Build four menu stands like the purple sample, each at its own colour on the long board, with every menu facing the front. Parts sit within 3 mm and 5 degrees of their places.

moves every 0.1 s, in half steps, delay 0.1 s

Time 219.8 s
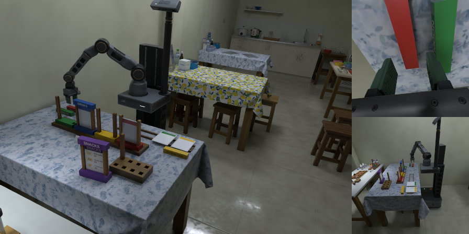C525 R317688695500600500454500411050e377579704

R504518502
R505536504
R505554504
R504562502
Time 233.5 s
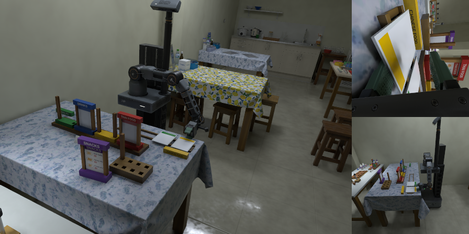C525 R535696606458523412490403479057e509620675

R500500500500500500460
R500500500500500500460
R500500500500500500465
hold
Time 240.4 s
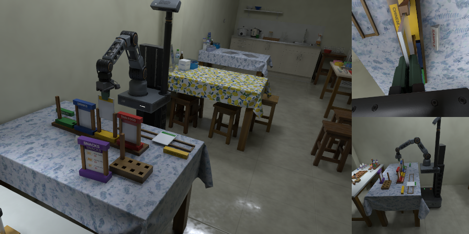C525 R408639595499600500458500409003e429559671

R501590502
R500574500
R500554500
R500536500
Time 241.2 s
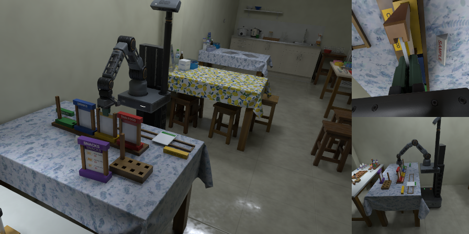C525 R408662595499600500457499409003e427566663

R500504500500500500515
R500502500
hold
hold
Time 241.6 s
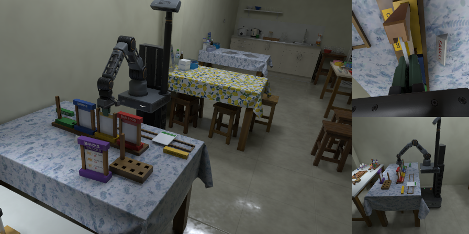C525 R408662595500600500458499409007e427566663

R500500500
hold
hold
hold
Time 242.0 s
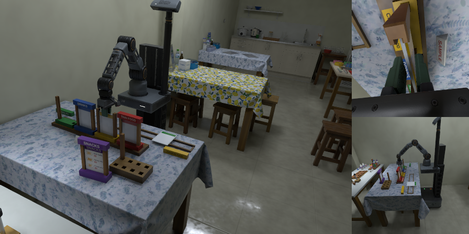C525 R408662595499600500458499409018e427566663

hold
R500482500
R500464500500500500532
R503438500
R507424503
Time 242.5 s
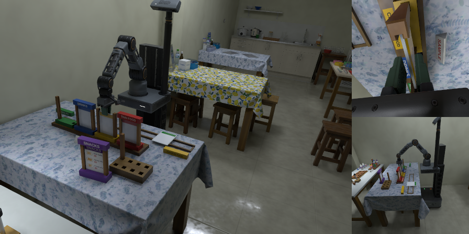C525 R408657595499600500458499409018e427563666

R521424509
R539440519
R563462529
R583484536
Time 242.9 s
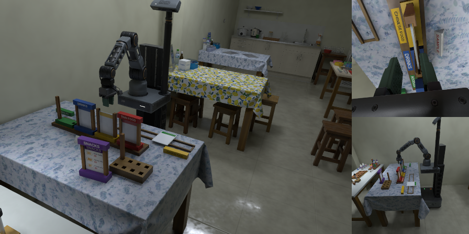C525 R413644597499600499458499409036e430559672

R598508543
R603526544
R604538541502498499500
R600544536
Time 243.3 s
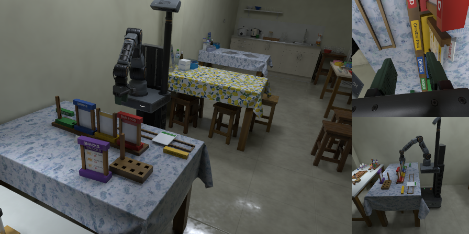C525 R432645605499600500458499409050e438554679

R600550522
R604554506
R601556486
R599556473
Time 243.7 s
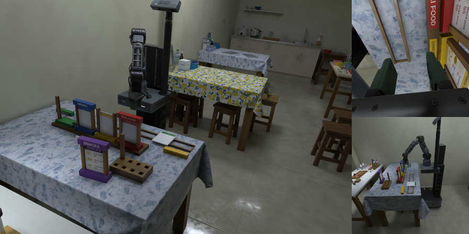C525 R453655610499600500458500409050e445555677

R595556458
R591554449499498498500
R587554439
R583554434
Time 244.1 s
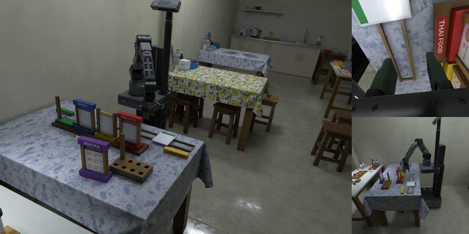C525 R473666603499600500459500409050e454564666

R579554428
R576552425
R574550422
R570548419
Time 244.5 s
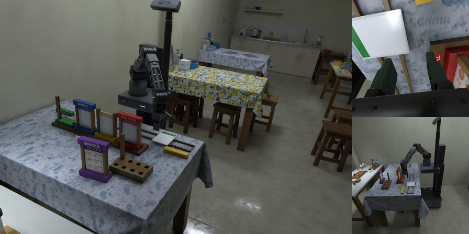C525 R490677589500600500459500409050e464580653

R561544424
R549538432
R533524454
R517514473
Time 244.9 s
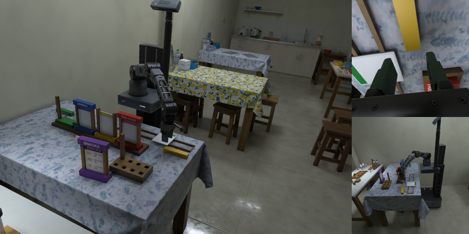C525 R504686574500600501459500409050e471603644

R507506485
hold
hold
hold
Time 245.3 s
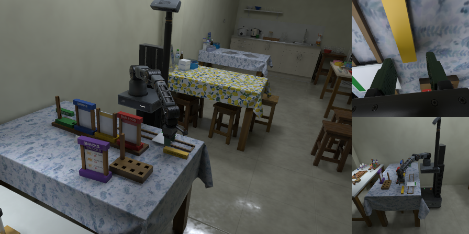C525 R506688570500600500459500409050e472611643

R504516502500498500500
R509536506
R510556507500498500500
R506562505499498498500
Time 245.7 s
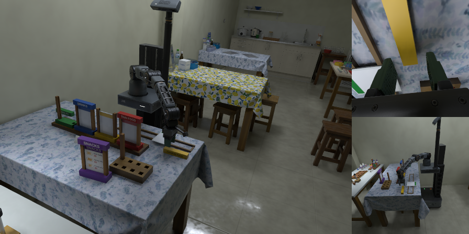C525 R507691570500600500460500408050e473614642

R502556503
R501540502500500500460
R502524499500500500460
R500512500500500500460
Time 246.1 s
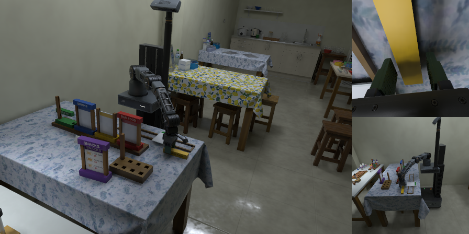C525 R508702571500600500461500408050e474621642

R500504500
R498500501500500500460
R500500500500500500462
hold
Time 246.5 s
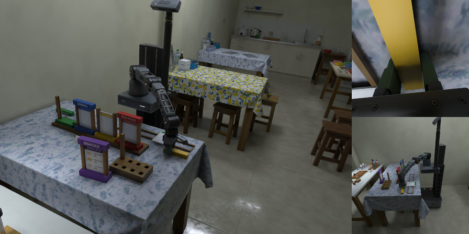C525 R508704571500600500461500408032e474623642

R500500500
hold
hold
R500484500
R498466501
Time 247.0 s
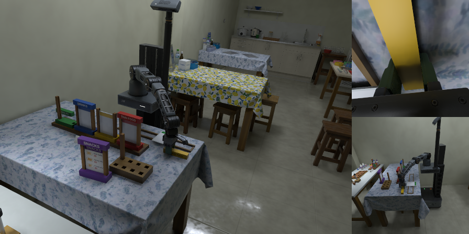C525 R508704571500600500461500408032e474623642

R495438504
R490420510
R475408523
R461408538
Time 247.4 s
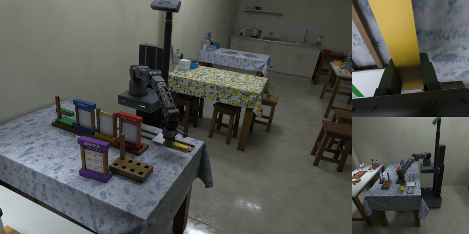C525 R506688573500600500461500408032e472605644

R446416552
R440426561
R435438567
R430444571
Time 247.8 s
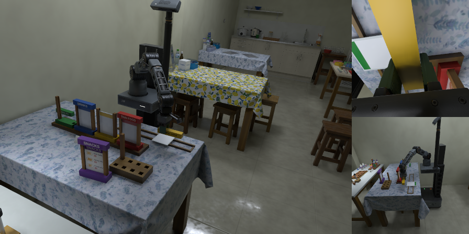C525 R496674584501600499461500408032e467586650

R426454571503502500500
R426458571
R421458568
R417456563
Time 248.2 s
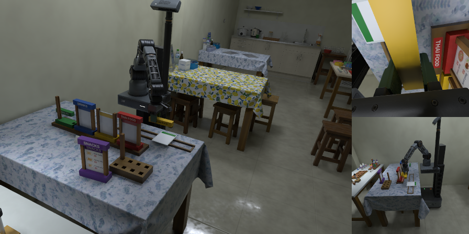C525 R480665598501600500460500408032e458568662

R411456555
R406456544500502500500
R401456530
R400454518
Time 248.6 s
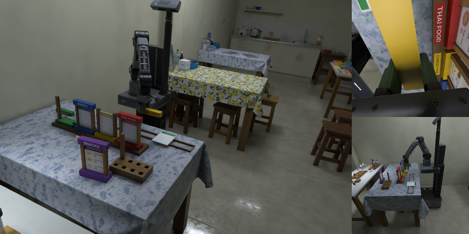C525 R462656609501600500459500409032e449557674

R398454505
R396456494
R396458479501502502500
R399458470
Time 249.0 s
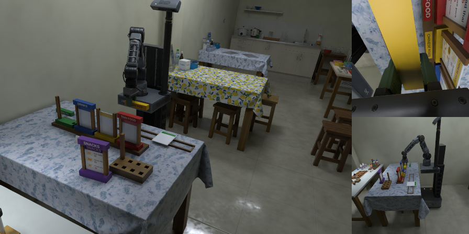C525 R441646610501600500459500409032e441553682

R399460460
R399464457
R400470454
R402478453
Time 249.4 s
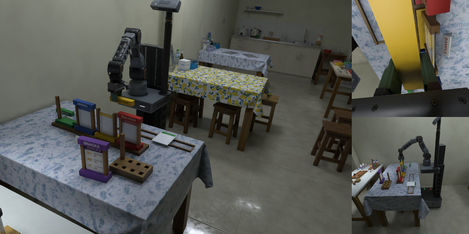C525 R420638602501600500458500409032e434555678

R405492455
R412508457
R432528468500502500500
R455542478
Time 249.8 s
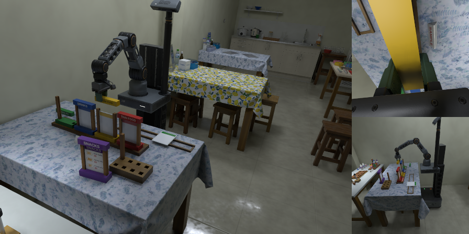C525 R401638592501600500458501409032e426561670

R475544489
R489534495
R497518500
R500506500
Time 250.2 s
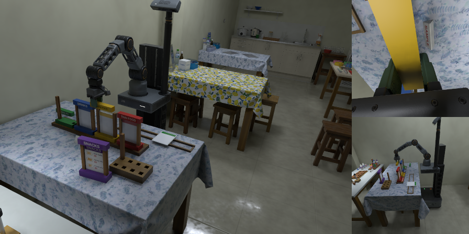C525 R396646590500600500458500409032e422566664

hold
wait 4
R501498502
hold
hold
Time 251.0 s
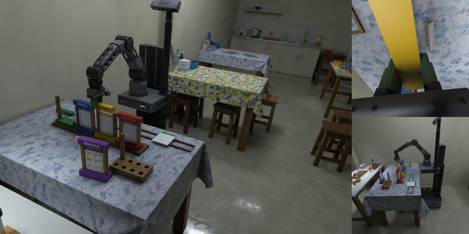C525 R396646590500600500458500409032e422566664

R500500500
hold
R503502508
R508504521
R512506531498500501500
R514510537
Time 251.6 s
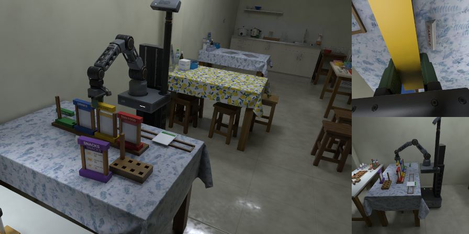C525 R397647593500600500458500409032e423565666

R511514532
R508516521
R503516510
R502516503
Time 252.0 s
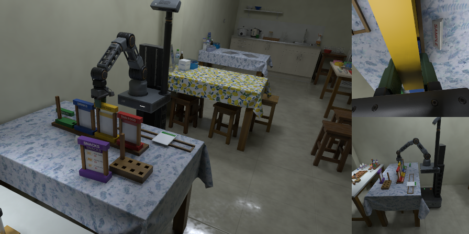C525 R400650599500600500458500409032e424561670

R500516500
R500518500
R500518500
R500518500
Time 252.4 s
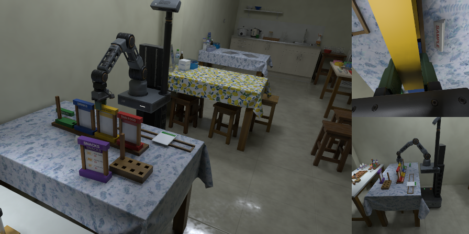C525 R400653599500600500458500409032e424562669

R500514500
hold
hold
hold
R500502500500500500512
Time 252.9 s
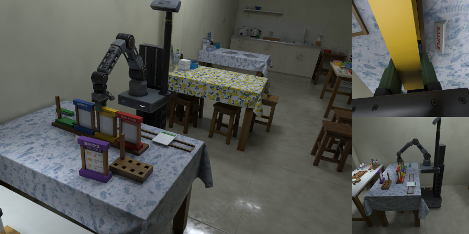C525 R400655599500600500458500409032e424563668

R500500500
hold
hold
hold
hold
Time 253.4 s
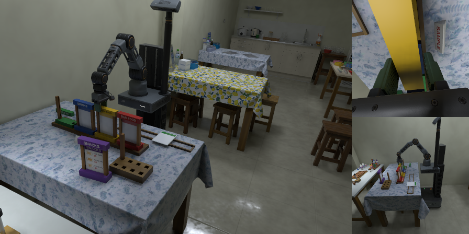C525 R400655599500600500458500409044e424563668

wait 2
R500484500
R500468500500500500490
R500456500500498503500
R500454497498492504500
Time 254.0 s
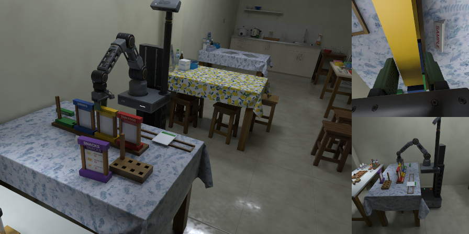C525 R400652599500600500458500409044e424562669

R505452486497482510500
R510452476495474514500
R520462463495470516500
R528470453493468517500
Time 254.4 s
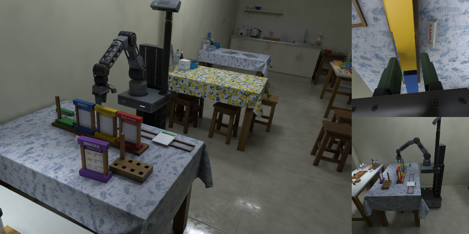C525 R401643597494600497468495405034e427559672

R532482445494466519500
R533488444493466517500
R533494444493466517500
R533498444493466517500
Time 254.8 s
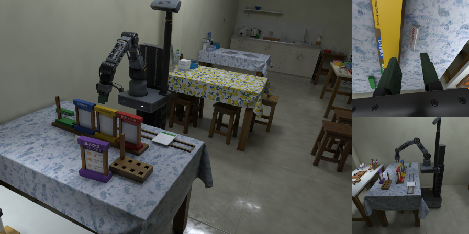C525 R407638586482598490493488401034e431561669

R533500444493466517500
R532504442493466517500
R532504442491466519500
R535506443491466519500
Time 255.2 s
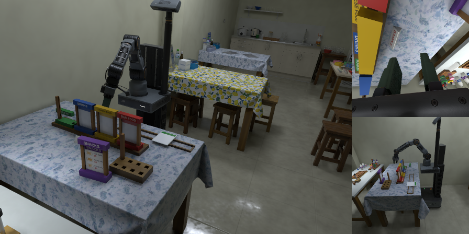C525 R414638574474594479519484403034e435564664

R536506444493468517500
R533508444493468517500
R533510444493466517500
R533510444493466517500
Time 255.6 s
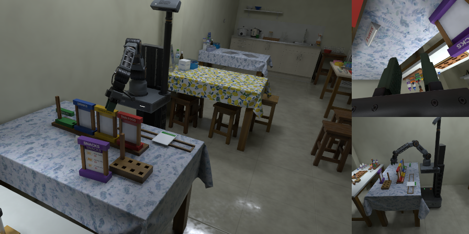C525 R421639562468589468544484412034e439569658

R536510444493466517500
R536510444493466517500
R536510444491466519500
R533510444491468519500
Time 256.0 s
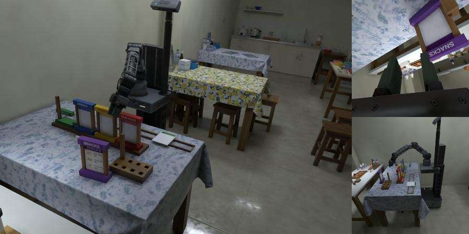C525 R429641550466583455566487426034e442575653

R535512443493466517500
R536514444493466517500
R534512448493468517500
R532510455493472515500
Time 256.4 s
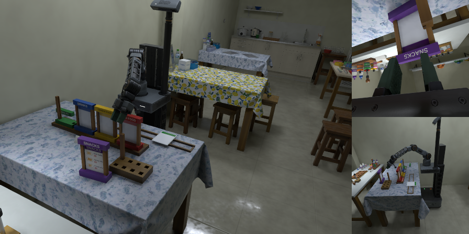C525 R436644538468576443583494445034e445582647

R524508465495478511500
R514506478497486507500
R505502489498494504500
R502500496498498501500
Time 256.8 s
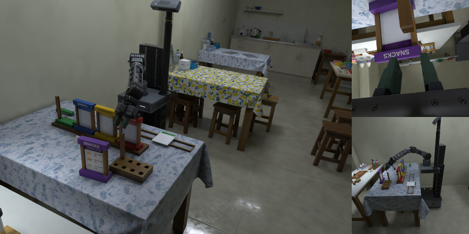C525 R441645531471571436591500459034e447588644

hold
hold
R505512506499500498500
R509526513
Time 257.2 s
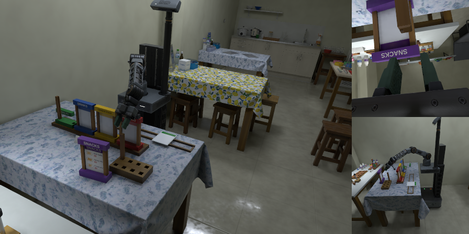C525 R441646530472571435592500460034e447588644

R508546511
R504554505
R500552500
R500538500500500500466
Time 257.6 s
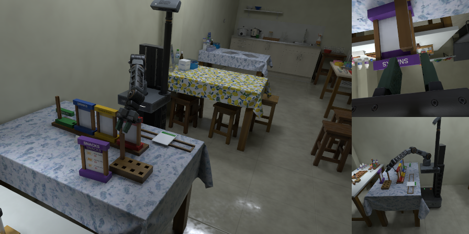C525 R443655532472571435592499460034e448591642

R500522500
R500512500
hold
hold
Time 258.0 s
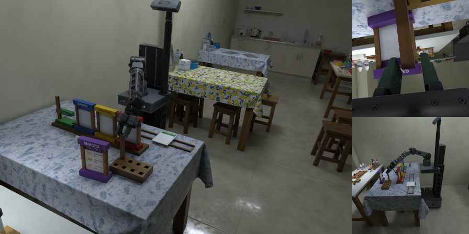C525 R443659532472571435592499460034e448592642

hold
hold
hold
hold
R500484500
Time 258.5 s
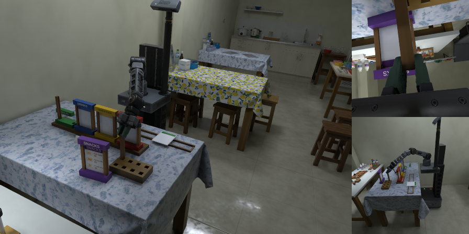C525 R443660532472571435592499460017e448592642

R500464500
R500440500
R498422501
R493412500500502500500
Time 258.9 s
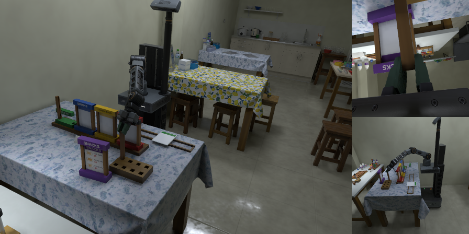C525 R443653532472571435592499460017e448589643

R482410499500506497500
R457418506502510489500
R436428517504516482500
R414440531504520475500
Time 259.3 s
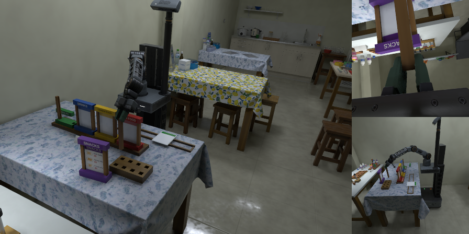C525 R437633533472573437589495455017e443581648

R405458537504524472500
R402476542503524470500
R402484546502526469500
R406492551499526468500
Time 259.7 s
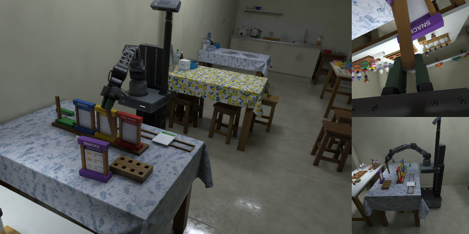C525 R420625539477579443580481443017e436576651

R409494551498526470500
R411498555497526472500
R413498558497526472500
R416500561494528472500
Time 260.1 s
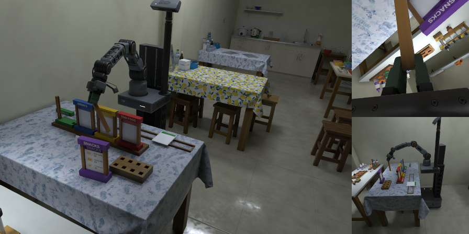C525 R401624550485582445562464430017e427570659

R417502563494528472500
R419504566494530475500
R422506569494530475500
R427506570492530476500
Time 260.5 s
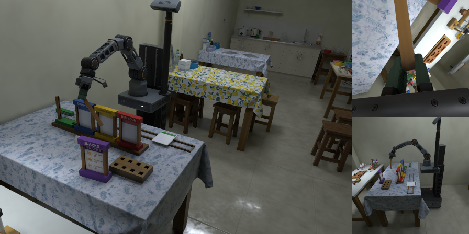C525 R383625563490582444538451421017e420565667

R428506572491530477500
R431506575489532478500
R435508577489532478500
R439508576490532480500
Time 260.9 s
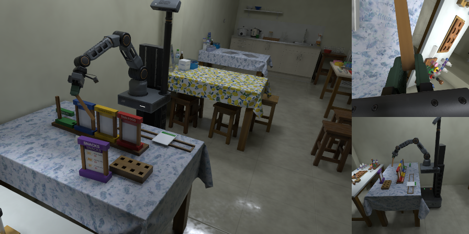C525 R368626578491580441511441420017e416560675

R442510577489532481500
R443512578487534482500
R446514582488534484500
R450518581488534484500
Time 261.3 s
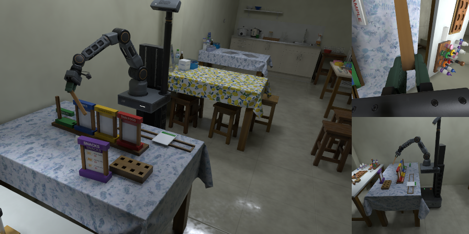C525 R356628594488576436483435426017e414557684

R456520576489532485500
R474514549494520492500
R491506519
hold
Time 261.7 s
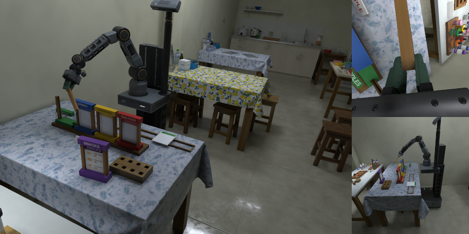C525 R347632609481573434462433437017e413555690

R499500498500500500500
hold
R498502504499502498500
R487512529496512495500
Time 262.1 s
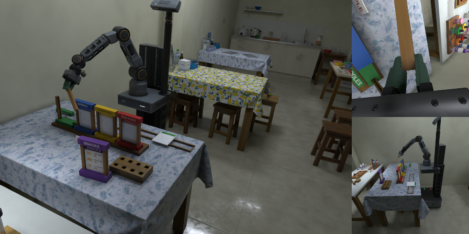C525 R347632609481573434462433437017e413555690

R474522556491524491500
R474524556491522491500
R484518539495518494500
R493510517494524485500
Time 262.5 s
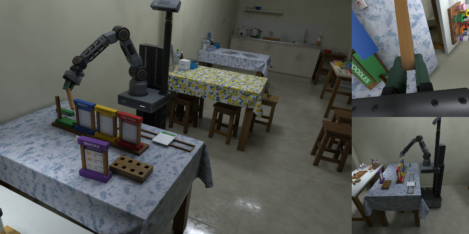C525 R343635618476571434451432445017e412555693

R499504506488536469500
R500500500481554450500
R500500497476568436500
R500500497474574430500
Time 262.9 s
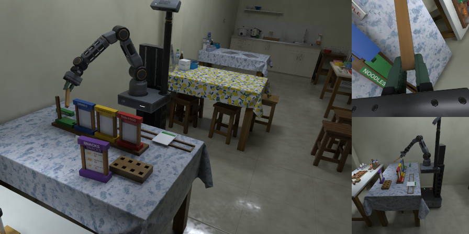C525 R342637620474571434426442467017e412554693

R500500500473576428500
R500500500472578427500
R500500500472580427500
R500500500472578427500
